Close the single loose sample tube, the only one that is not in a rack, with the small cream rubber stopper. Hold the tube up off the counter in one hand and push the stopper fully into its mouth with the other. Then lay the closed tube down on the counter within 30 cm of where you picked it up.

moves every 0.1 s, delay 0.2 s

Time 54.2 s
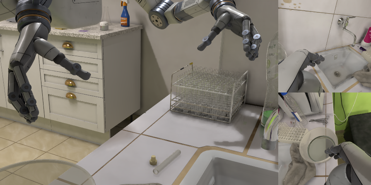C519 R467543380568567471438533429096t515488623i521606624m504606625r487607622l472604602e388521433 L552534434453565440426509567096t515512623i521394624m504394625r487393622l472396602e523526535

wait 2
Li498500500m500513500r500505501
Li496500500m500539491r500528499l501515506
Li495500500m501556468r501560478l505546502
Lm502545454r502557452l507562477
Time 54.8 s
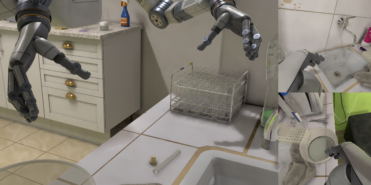C519 R467543380568567471438533429096t515488623i521606624m504606625r487607622l472604602e388521433 L552534434453565440426509567096t515512623i521394624m504397625r487394622l472396602e523525535

Li498500500m502521461r505531448l505545454
Ll504516459
Ll501501482
Ll500499494
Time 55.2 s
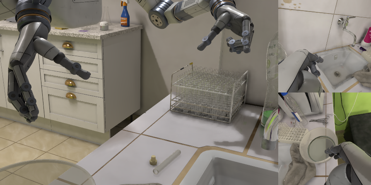C519 R467543380568567471438533429096t515488623i521606624m504606625r487607622l472604602e388521433 L552534434453565440426509567071t515512623i516396624m506456581r490460577l478461581e523525535

Ll500499497
Ri498500500m500487500r500495501 Ll501500498
Ri496500500m500461491r500472499l501485506 Ll501500499
Ri495500500m501444468r501440477l505454502
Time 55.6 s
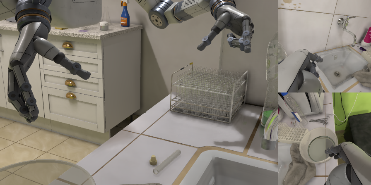C519 R467543380568567471438533429096t515488623i521606624m504606625r487607622l472604602e388521433 L552534434453565440426509567072t515512623i515394624m506457575r490459566l478461560e523525535

Rm502455454r502443452l507438477
Ri498500500m502479461r505469448l506455454
Rr502494470l504484459
Rr500500493l500499480
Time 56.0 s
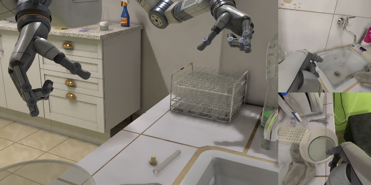C519 R467543380568567471438533429072t515488623i516604624m505545586r490541586l477545592e388521433 L552534434453565440426509567072t515512623i515394624m506457575r490459566l479461560e523525535

Rr500500498l501500496
R501500500500498500500t500509501i500491501r500500498l501500497 Lt500491502i500508502
R503500499499495500500t500512501i500489501 L499500502501499499500t500488501i500511501
R505500498498491501500t500513500i500487499 L498500503502499499500t500487501i500513501
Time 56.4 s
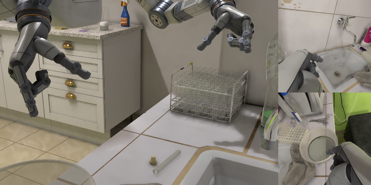C519 R467543380569567472438533429071t515488623i515605624m506544575r490540568l479538562e388521433 L552534434453565440426509567071t515512623i515395624m506457575r490459566l479461560e523525535

R507500498497488501500t500510496i500487490 L498500504503499499500t500491497i500512493
R508500497496486501500t500511490i500485483 L498499504503499499500t500491492i500512487
R509500497496484502500t501512484i501489486 L498499504503499498500t500488484i500511484
R510500497496482502500t501511487i501490493e492485493 L498500505503499498500t501490485i501510489
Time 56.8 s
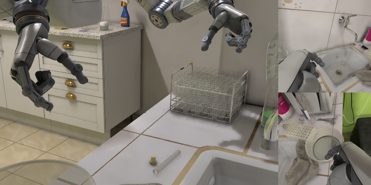C519 R470543379571567479449530420044t515505622i515584619m506544575r490540566l479539559e387519433 L551534435455568441426508566045t515496623i515414622m506457575r490459566l479461560e523525536

R510500497496482502500t501512492i502490498e492483491 L497500505504499498500t501489490i501510495
R510500497496482501500t501510497i501494499e494484491 L497499505504499498500t501489496i501509499
R511500496496482501500t501510499i501495500e496485490 L497499505504499498500t501489499i501505500
R511501496495482502500t500500499i500498499e498484487 L497500506504498498500t501492500i501505500
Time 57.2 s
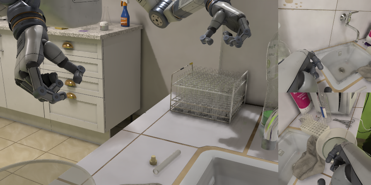C519 R474543379573569494471523407021t517520607i517570608m506544575r490540566l479539559e384513430 L550534438458572444425507565024t517481607i517428608m506457575r490459566l479461560e524525538

R511501496495482502500t499504498i501491497m500500498r500500498l500501499 L496500507504498498500t500500499i501505498m500500499r500500499l500500499
R510502497496482502500t499500500i500498500m499500500r500500499l500501500 L496500507505498498500t499506500i500502500r499500500l500500499
R510502497496482501500t501502500e503491489 L496499507505498498500t500500499i500501500l499500500
R511503497496482501500t501502500i500498500m500500501e505493489 L496499507505498498500t501497500m500500501l500500501
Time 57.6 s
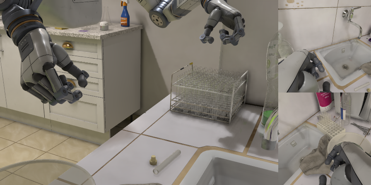C519 R479544378570571509497516401012t517526606i518564606m506543573r490540565l479539559e383506425 L549534440462576448423505564013t517474606i518435607m506457574r490460566l479461559e524525539

R512503497496482502500t501512496i502488495m501500497r500501498l500500498e507493487 L496500507505499498500t501496500
R512504497495482502500t500501501i500501501m501500500r500500501l500499500e509490484 L497500506505499497500t500495499i501506498m500500499r500500499l501500499
R512505497495482502500i499505502m500500501e510489483 L497500506505499497500t500499500i500500501m499500500r501500500l501500500
R511506498496482502500t500495502e512485481 L496500506504499498500i500498501
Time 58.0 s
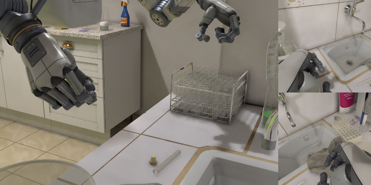C519 R484545377564573524524511403002t518533604i519558605m507543573r490541564l479540558e385502419 L547534444466581453422503562012t518473606i518435607m506457574r490460566l479461560e524524541

R511506497496482502500e514485481 L496500506504498498500i499497501m500500501
R512508497496482502500e516490483 L497500505504498498500
R512508498496482501500 L498500504504499499500
R512508498495482501500 L498500504504499499500
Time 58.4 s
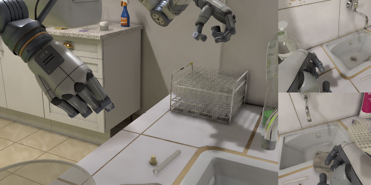C519 R489548376554577535548506413010t518529606i517565608m506543574r490540566l479539559e390496411 L546534446470586457420502560011t518472606i518435608m506457574r491460566l479461560e525524541

R511508498495483501500 L497500504503499498500
R511507498496483502500 L497500504503499498500
R512507499496483502500 L498501504
R513507499496483501500 L499500503502500499500
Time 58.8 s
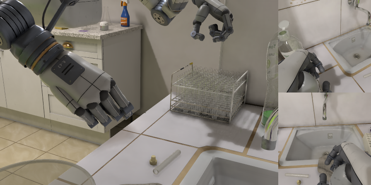C519 R493552376542580542569502428010t518529606i517565608m506543574r490540566l479539559e398495405 L545534448473588461419501559011t518472606i517435608m506457574r491460566l479461560e525523541

R511507500496485501500 L499500503502499499500
R509505499497488501500 L498500502502499499500
R507504499498491501500 L498501502502500500500
R505503499498493500500 L499500502502500500500
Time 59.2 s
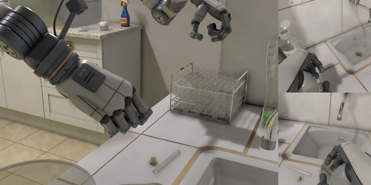C519 R497555375530584546584501445010t518529606i517565608m506543574r490540566l479539559e407504404 L544535450475590464418501558011t518472606i517435608m506457574r491460566l479461560e526523542

R503501500
R501500500499499500500
hold
hold
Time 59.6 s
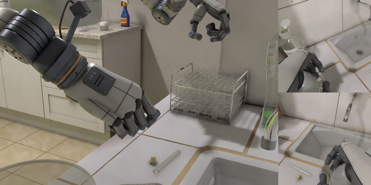C519 R499556375525585547588500452010t518529606i517565608m506543574r490540566l479539559e413507403 L544535451475591466418499558011t518472606i517435608m506457574r491460566l479461560e526523541

R506507506498501502500
R513515513496502503500
R518522520494504503500
R521525523493505504500
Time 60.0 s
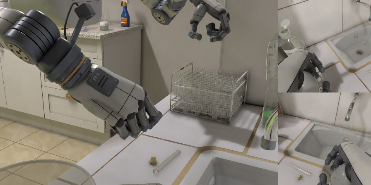C519 R500558377524586544588501452010t518529606i517565608m506543574r490540566l479539559e413507403 L544535451475591466418499558011t518472606i517435608m506457574r491460566l479461560e526523541

R524529525492505505500
R526530527492504505500
R525528526492504505500
R521524522493504504500
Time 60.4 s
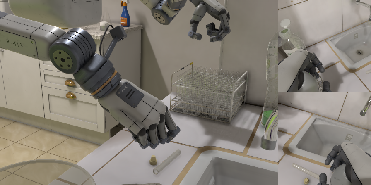C519 R510570386521592534584501446010t518529606i517565608m506543574r490540566l479539559e416512405 L544535451475591466418499558011t518472606i517435608m506457574r491460566l479461560e526523541

R517519517494504503500
R513515512495503502500
R507508506
R502503502499500501500
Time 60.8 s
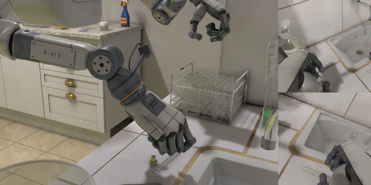C519 R518580395517595524581500441010t518529606i517565608m506543574r490540566l479539559e424521410 L544535451475591466418499558011t518472606i517435608m506457574r491460566l479461560e526523541

hold
hold
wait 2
R499508501
R499516501500499500500
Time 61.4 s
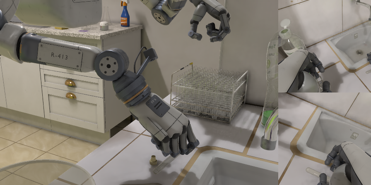C519 R520581396516596522581500441010t518529606i517565608m506543574r490540566l479539559e426523412 L544535451475591466418499558011t518472606i517435608m506457574r491460566l479461560e526523541

R499518501
R500516500
R500513500
R500510500
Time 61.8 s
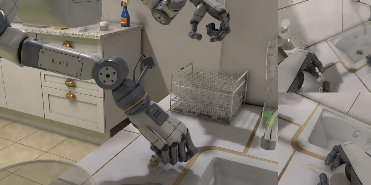C519 R519587396516596523581500442010t518529606i517565608m506543574r490540566l479539559e427525413 L544535451475591466418499558011t518472606i517435608m506457574r491460566l479461560e526523541

R499507500
hold
Rt499499501
Ri500501501
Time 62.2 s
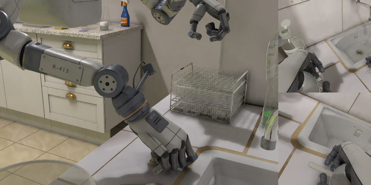C519 R519589396517596523581499442010t518529606i518565607m506543574r490540566l479539559e428526414 L544535451475591466418500558011t518472606i517435608m506457574r491460566l479461560e526523541

Rt499499502
Rt499504501i500496501
R498503501
R498501501500499501500i500496501
R499501500t500503500i501495500 L500500499
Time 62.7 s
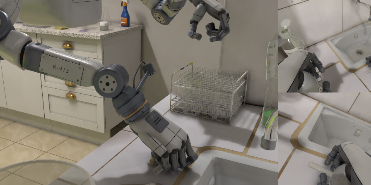C519 R520589396517596522581499442010t518529606i518564607m506543574r490540566l479539559e428526414 L544535451475591466418500558011t518472606i517435608m506457574r491460566l479461560e526523542

Ri501495500
Rt500502500i501495500
Rt500498500i499500500
Rt500501499i500498499m500500499r500500499
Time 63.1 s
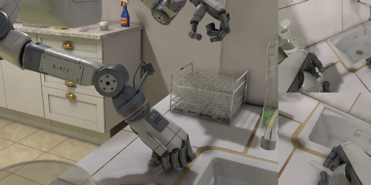C519 R519589396516596523582500442002t518533606i519558608m506543574r490540566l479539559e428525414 L544535451475591466418499558011t518472606i517435608m506457574r491460566l479461560e526523541

Rt500503498i500497498m500500497r500500497l501501498
hold
Rt501504499i501496499m500500497r500500497l501501497
Rm500500497r500500497
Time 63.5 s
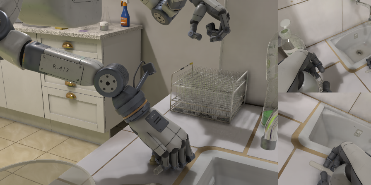C519 R519589396516596523582500442001t518534606i519557607m506543573r490540565l479539559e428525414 L544535450475591466418499558011t518472606i517435608m506457574r491460566l479461560e526523541

Rt500504499m500500497l500500498
Ri501496498m500500497r500500497l500500498
R500499500
R500494500m500500497r500500497l500501498
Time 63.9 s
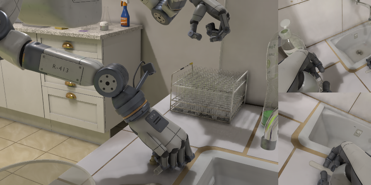C519 R519589396516596523582500442001t518534606i519556608m506543569r491540561l479540555e428525414 L544535450475591466418500558011t518472606i517435608m506457574r491460566l479461560e526523541

R501488502t500503499i500497499m500500497l500501498
R503483507t500502499i499498500m500501498r499501499
R506483514m500501500r499502500l500500501
R511490525t501502499i500498499m500500502r499501501
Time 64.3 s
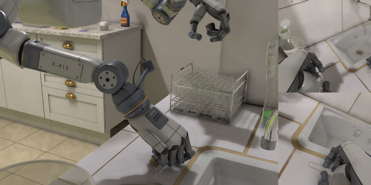C519 R519587397516596523582500442001t517534606i519556607m506544565r491540558l479541553e427525413 L544535450475591466418499558011t518472606i517435608m506457574r491460566l479461560e526523541

R516496535r500501502
R519499542
R518499542
R517500540
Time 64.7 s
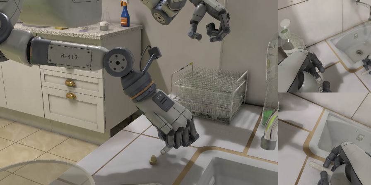C519 R524582407516596523582500442001t518534606i518557608m506544566r490541559l478541554e429527416 L544535450475591466418499558011t518472606i517435608m506457574r491460566l479461560e526523541

R514503534
R510510523
R506516513
R502516505e503503504
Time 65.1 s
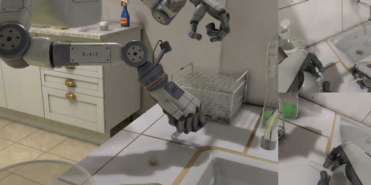C519 R531583423516596523582500442001t518534606i518557608m506544567r490542560l478541554e435534424 L544535450475591466418499558011t518472606i517435608m506457574r491460566l479461560e526523541

R500511502e501501501
R500506500
hold
hold
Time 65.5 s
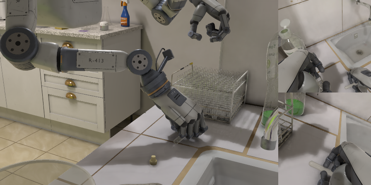C519 R532589427516596523582500442001t518534606i518557608m506544567r490542560l478541554e437535427 L544535450475591466418499558011t518472606i517435608m506457574r491460566l479461560e526523541

Rm500500501l500500501
Rt500501500i500499500
Rt500499500i500501500m500500499l500500499
Rt500497500i500503500m500500499l500500499
Rt500495501i499504500
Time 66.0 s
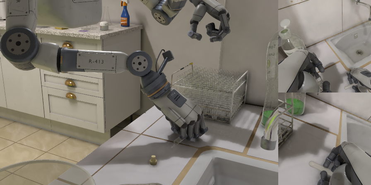C519 R532589427516596523582500442001t518534606i518557608m507544567r490542560l478541555e437535427 L544535450475591466418499558011t518472606i517435608m506457574r491460566l479461560e526523541

Rt499490500i498512499m500500503r500500502l500500502
Rt499493500i499510500m500500505l501498503
Rm500500506
Rr500500502l501499503
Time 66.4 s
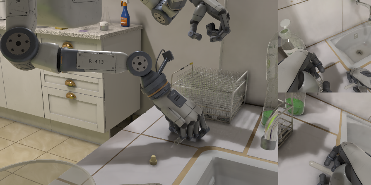C519 R532589427516596523582500442014t517526607i517566608m507543568r490542561l478540555e437535427 L544535450475591466418499558011t518472606i517435608m506457574r491460566l479461560e526523541

Rt500501500m500500503r500500502
Rr500500502
Rl500500502
Rr500499501
R500496500
R500490500r500499501
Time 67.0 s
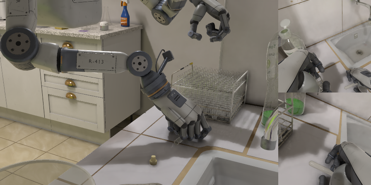C519 R532589427516596523582500442016t517525607i517569608m507543574r490542565l479539559e437535427 L544535450475591466418499558011t518472606i517435608m506457574r491460566l479461560e526523541

R499483498
R498477496
R492477488502499499500
R485480478504498497500
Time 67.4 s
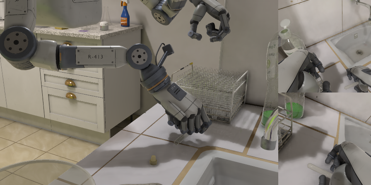C519 R532584426516596523582500442016t517525606i517569608m507543574r490540566l479539560e436535426 L544535450475591466418499558011t518472606i517435608m506457574r491460566l479461560e526523541

R478484469506497497500
R474486463507497496500
R473488460507497496500 L498505495501500499500
R471488458507497496500 L494512489502500498500
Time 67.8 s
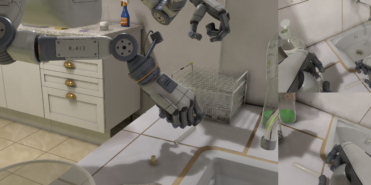C519 R525575416519594529583501445016t517525606i517569608m507543574r490540566l479539560e429529417 L544535450475591466418499558011t518472606i517435608m506457574r491460566l479461560e526523541

R472488460507497496500 L490519482503500497500
R473489462507497496500 L488524477504500497500
R477490465507497496500 L487527474504500497500
R480490469506498496500 L486530471505500496500
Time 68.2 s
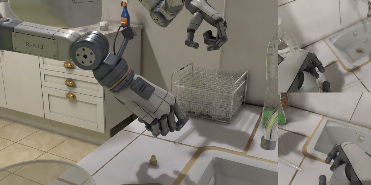C519 R513570399523589539586501449016t517525606i517569608m507543574r490540566l479539560e417516408 L541541445478592469418500558011t518472606i517435608m506457574r491460566l479461560e524524538

R483492476505498497500 L485535471505500496500
R486494481504498498500 L486537473505500496500
R492496489 L488540478505500496500e487503479
R497498497501499499500 L492541484504500496500
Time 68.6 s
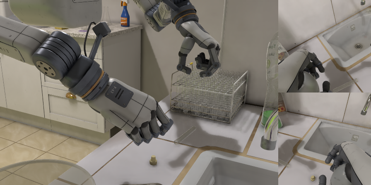C519 R504566387526585547588500452016t517525606i517569608m507543574r490540566l479539560e413511405 L535555433482596476418499558011t518472606i517435608m506457574r491460566l479461560e519527526

L495539489504500496500
R500501500 L495534492504500497500
L495529494503500498500e493500490
L497523495502500498500e499497492
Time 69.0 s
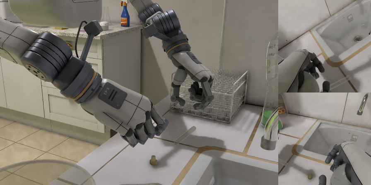C519 R503565385526584548588500453016t517525606i517569608m507543574r490540566l479539560e412511405 L532572426488598483419500558011t518472606i517435608m506457574r491460566l479461560e514528518

L499513497e502496495
L500505499
hold
hold
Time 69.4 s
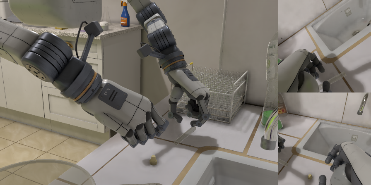C519 R503565385526584548588500453016t517525606i517569608m507543574r490540566l479539560e413511406 L531581425490598486419500558011t518472606i517435608m506457574r491460566l479461560e512527514

L501507502500499500500e502499501
L502514504e504497501
L503517504500499500500e505496500
L502515502e504496498
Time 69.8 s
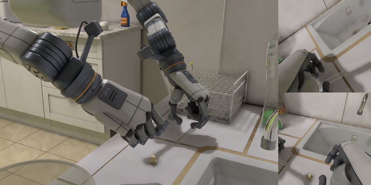C519 R503565385526584548588500453016t517525606i517569608m507543574r490540566l479539560e413511405 L531583425490598486418500557011t518472606i517435608m506457574r491460566l479461560e512527514

L500513500e503497497
L499509500e501498497
L500504500e501498498
hold
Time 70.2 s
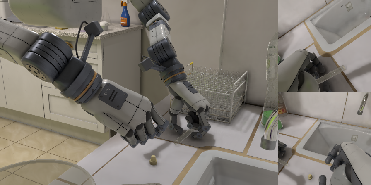C519 R503565385526584548588500453016t517525606i517569608m507543574r490540566l479539560e413511406 L532589426490598486418500557011t518472606i517435608m506457574r491460566l479461560e514526514

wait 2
L500502500
L500503500
hold
L500503500e502498499
Lt500500501
